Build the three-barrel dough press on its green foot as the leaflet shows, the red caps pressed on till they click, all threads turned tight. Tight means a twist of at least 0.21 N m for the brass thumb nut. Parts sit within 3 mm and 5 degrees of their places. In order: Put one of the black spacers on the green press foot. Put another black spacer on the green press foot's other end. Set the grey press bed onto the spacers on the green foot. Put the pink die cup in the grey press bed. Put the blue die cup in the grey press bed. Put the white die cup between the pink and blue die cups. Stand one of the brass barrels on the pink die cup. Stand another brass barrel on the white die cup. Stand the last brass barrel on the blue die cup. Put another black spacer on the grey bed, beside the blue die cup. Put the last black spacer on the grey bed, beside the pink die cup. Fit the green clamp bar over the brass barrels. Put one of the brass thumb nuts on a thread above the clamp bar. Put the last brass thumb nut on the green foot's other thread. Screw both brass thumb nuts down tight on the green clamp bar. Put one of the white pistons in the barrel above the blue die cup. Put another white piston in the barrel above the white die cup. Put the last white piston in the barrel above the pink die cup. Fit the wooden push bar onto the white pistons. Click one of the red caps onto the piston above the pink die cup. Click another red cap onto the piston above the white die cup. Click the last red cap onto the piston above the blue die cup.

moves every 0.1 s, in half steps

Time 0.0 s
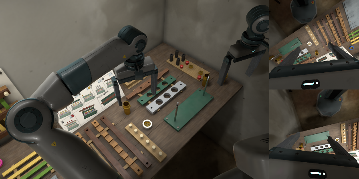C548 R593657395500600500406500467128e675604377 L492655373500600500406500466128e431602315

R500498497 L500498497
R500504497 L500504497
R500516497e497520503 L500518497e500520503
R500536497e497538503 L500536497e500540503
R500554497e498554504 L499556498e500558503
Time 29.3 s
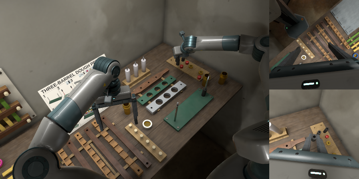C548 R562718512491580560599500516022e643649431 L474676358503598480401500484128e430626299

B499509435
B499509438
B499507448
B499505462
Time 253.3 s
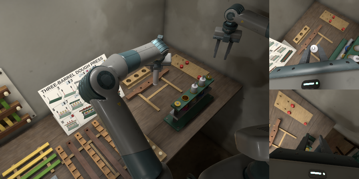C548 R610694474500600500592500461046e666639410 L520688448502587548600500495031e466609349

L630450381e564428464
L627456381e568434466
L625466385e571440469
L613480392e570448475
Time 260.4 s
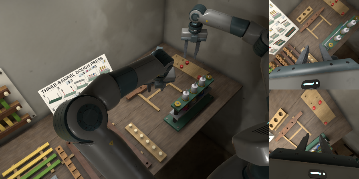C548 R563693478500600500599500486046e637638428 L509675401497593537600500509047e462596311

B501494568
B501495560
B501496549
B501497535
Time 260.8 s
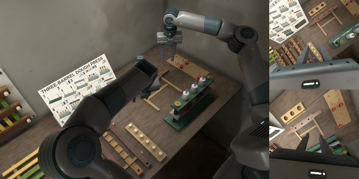C548 R533693474500600500600500502046e612638437 L493675389491593536597500525047e461596291

B500498519
hold
hold
hold
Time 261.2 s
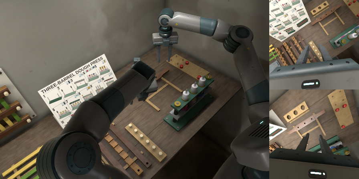C548 R530694473500600500600500504046e607638439 L491675387490593536596500527047e461596288

hold
R497502497500502500520
R487522500500514500500
R475550505500530500500
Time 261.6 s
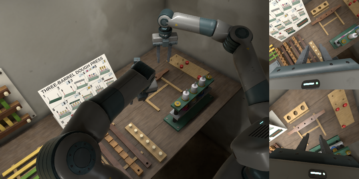C548 R529695473500600500600500500046e607639439 L491675387490593536596500527047e461596288

R458586509500550500500
R443614514500566500500
R435632516500576500500
R433640517502580499500
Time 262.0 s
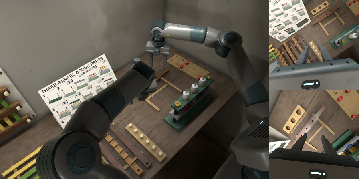C548 R520713476500600499594499466066e599646440 L491675387490593536596500527047e461596288

R433640517503580500500
R436638514503576500500
R447622511501564502500
R461598509501550502500
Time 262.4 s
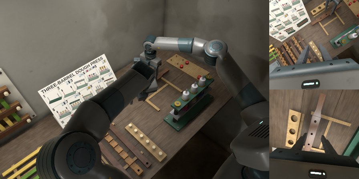C548 R510735478501600499573499432066e587657440 L491675387490593536596500527047e461596288

R477562506501530502500
hold
hold
R500500497
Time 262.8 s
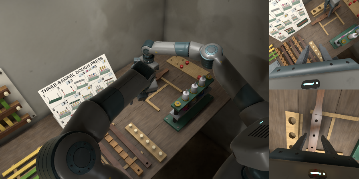C548 R508741479500600500566500425066e584662440 L491675387490593536596500527047e461596288

hold
hold
R500514497
R499530498
R499542498
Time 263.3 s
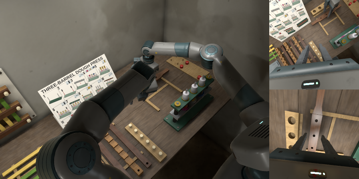C548 R508743479500600500566500425066e584663440 L491675387490593536596500527047e461596288

R499540498500502500500
R500528497
R500514497
hold
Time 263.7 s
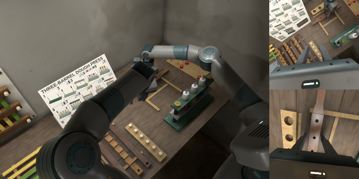C548 R508748479500600500565500424066e583666440 L491675387490593536596500527047e461596288

hold
hold
R500498497500500500460
R500500497500500500460
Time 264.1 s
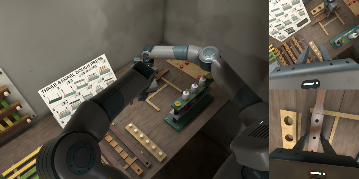C548 R508749479500600500565500424046e583666440 L491675387490593536596500527047e461596288

R500498497500500500460
R500498497500500500490
R502496496500500500490
R502490496500500500490
R502468496
R503438495e500466494
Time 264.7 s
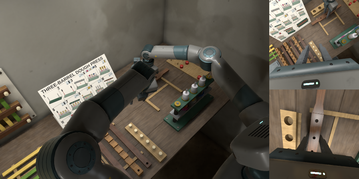C548 R508748479500600500565500424044e583665440 L491675387490593536596500527047e461596288

R509400489e508442494
R517372483
R530356470
R543354458
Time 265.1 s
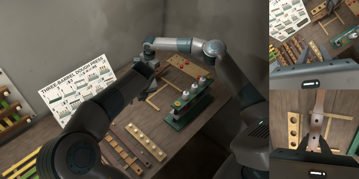C548 R510730477500600500565500424044e587655440 L491675387490593536596500527047e461596288

R560362444
R573372434
R585384421499498498500
R594396413
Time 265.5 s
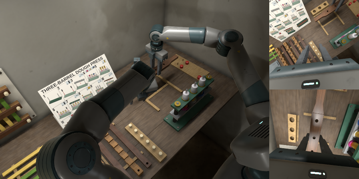C548 R520710468499600501566501424044e601642439 L491675387490593536596500527047e461596288

R602410404499498498500
R608420399
R613432395e619466483
R616440392
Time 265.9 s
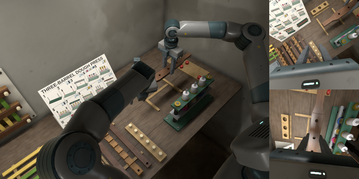C548 R537696453499600501566501425044e621635437 L491675387490593536596500527047e461596288

R619448390
R618456388
R613468395
R601482405e591506478
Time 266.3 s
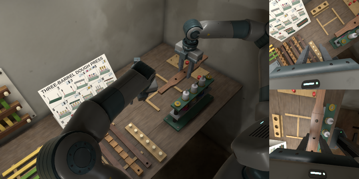C548 R555689436499600501566501425044e640633434 L491675387490593536596500527047e461596288

R577502427499498498500
R553518448
R528520468
hold
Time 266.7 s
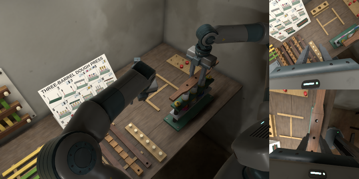C548 R566690427500600501567501426044e650635432 L491675387490593536596500527047e461596288

hold
hold
hold
R500498497
R500502497
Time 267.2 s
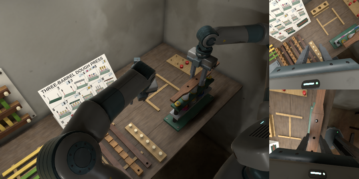C548 R566691426500600500567500426044e650635432 L491675387490593536596500527047e461596288

R500506497500502500500
R500510497
R500512497
R500512497
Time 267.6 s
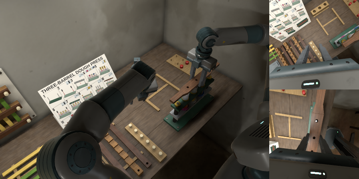C548 R566693427500600500566500425044e650636432 L491675387490593536596500527047e461596288

R500512497
R500512497
R500512497
R500512497
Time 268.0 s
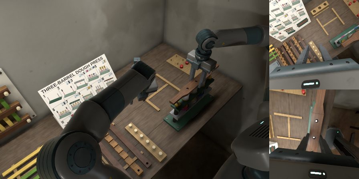C548 R566696427500600500566500425044e651637433 L491675387490593536596500527047e461596288

R500510497
R500510497
R500512497
R500512497
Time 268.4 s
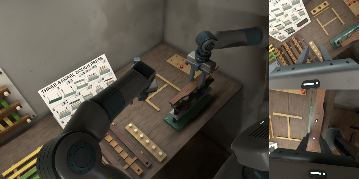C548 R566698427500600500566500425044e651638433 L491675387490593536596500527047e461596288

R500512497
R500512497
R499510496
R500508497
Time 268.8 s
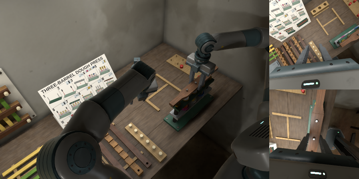C548 R566700427500600500566500425044e651639433 L491675387490593536596500527047e461596288

R500498497
hold
hold
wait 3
R500498497500500500510
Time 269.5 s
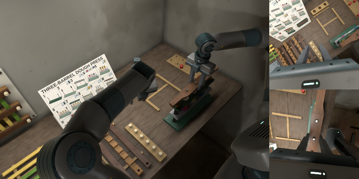C548 R566700427500600500566500425044e651639433 L491675387490593536596500527047e461596288

R500500497500500500507
hold
R497492497
R497470497
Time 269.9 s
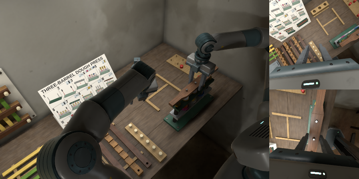C548 R566700427500600500566500425051e651639433 L491675387490593536596500527047e461596288

R500446500
R507436512
R517440533
R534454571
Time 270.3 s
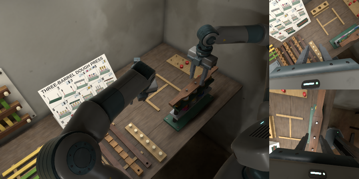C548 R568691430500600500566500425051e651637432 L491675387490593536596500527047e461596288

R549468605
R562484633e534528497
R570496645e530530498
R571512647502498499500e524530501
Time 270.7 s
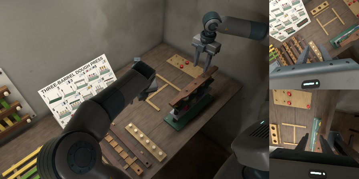C548 R577688451499600499566500425051e657641432 L491675387490593536596500527047e461596288

R568528644
R564548632
R558568621
R550588607
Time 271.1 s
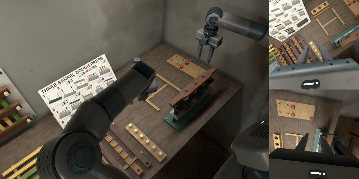C548 R586696472500600499567499426051e659647433 L491675387490593536596500527047e461596288

R544606593
R537628576e508548509
R529644559e505548509
R520654543e505552509
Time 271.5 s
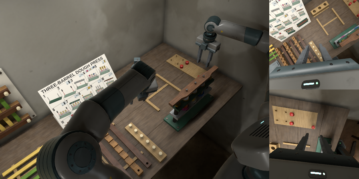C548 R592716484500600499567499426051e660654434 L491675387490593536596500527047e461596288

R514656530e502552509
R509636516e498546510
R506608508e498536507
R503566500e498522504
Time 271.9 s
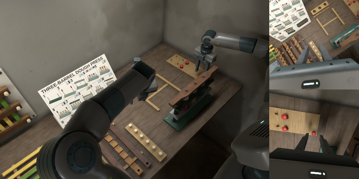C548 R594738488500600499567499426051e661662436 L491675387490593536596500527047e461596288

Re497510503
hold
R499500498
hold
hold
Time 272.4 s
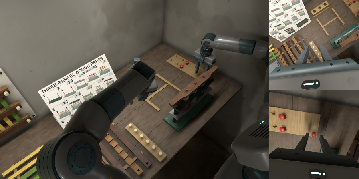C548 R594740488500600500567500426051e661663436 L491675387490593536596500527047e461597288

hold
R499512498
R499526498
R499536498
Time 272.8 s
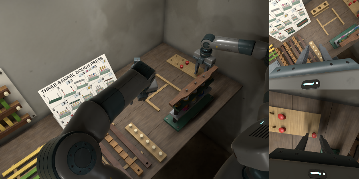C548 R594743488500600500567500426051e660664436 L491675387490593536596500527047e461597288

R499536498
R499524498
hold
hold
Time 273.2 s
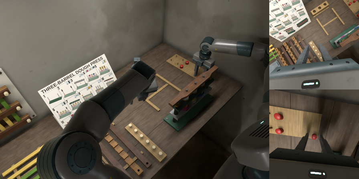C548 R593747488500600500567500426051e660665436 L491675387490593536596500527047e461597288

hold
hold
R500500497500500500460
R500500497500500500460
R500498497500500500464
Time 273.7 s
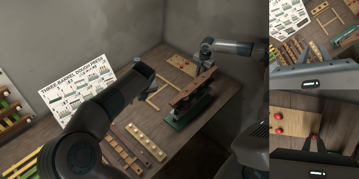C548 R593747488500600500567500426023e660665436 L491675387490593536596500527047e461597288

hold
R500496497
R500490497
R499464496
R498430494
R494388490
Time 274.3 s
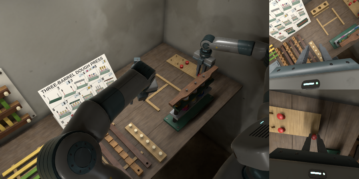C548 R593742488500600500567500426023e660664436 L491675387490593536596500527047e461597288

R490356482e499454493
R483340467e492442494
R474338454
R464348439
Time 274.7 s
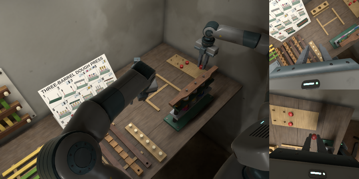C548 R590717483500600500567500426023e661657434 L491675387490593536596500527047e461596288

R457362424
R448378407
R440394394
R430410379e469446497
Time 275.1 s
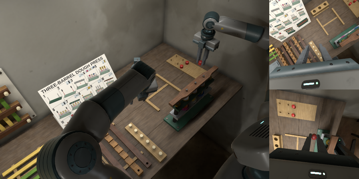C548 R582698469500600501567500426023e658649434 L491675387490593536596500527047e461596288

R422428367e462444498
R415444355e455444499
R412460349e446446501
R410472346e436446501
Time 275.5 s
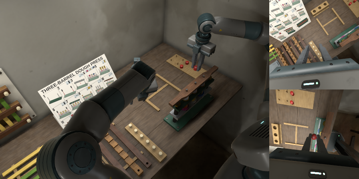C548 R569689447500600501567500426023e652640433 L491675387490593536596500527047e461596288

R409478344e428444501
R410484346e418442498
R415490352
R429500375
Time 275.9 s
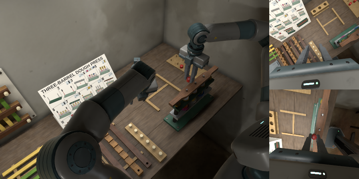C548 R555687423501600501567500426023e640630433 L491675387490593536596500527047e461596288

R445510403
R465510440
hold
R494502487
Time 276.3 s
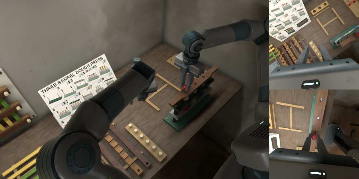C548 R550688414500600500567500426023e632626432 L491675387490593536596500527047e461596288

hold
hold
hold
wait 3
R513504503
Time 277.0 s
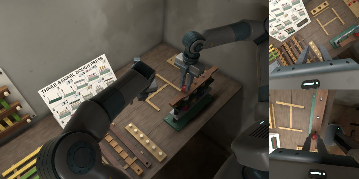C548 R550688414500600500567500426023e632626432 L491675387490593536596500527047e461596288

R524508506
R524508506
R517504504
hold
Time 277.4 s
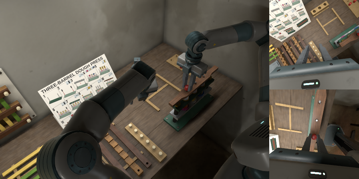C548 R553690415500600500567500426023e635628433 L491675387490593536596500527047e461596288

hold
hold
hold
R500500497
R500506497
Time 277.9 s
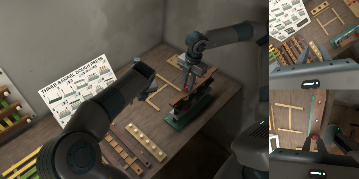C548 R553690415500600500567500426023e636628433 L491675387490593536596500527047e461596288

R499510496
R499512496
R500512497
R500512497
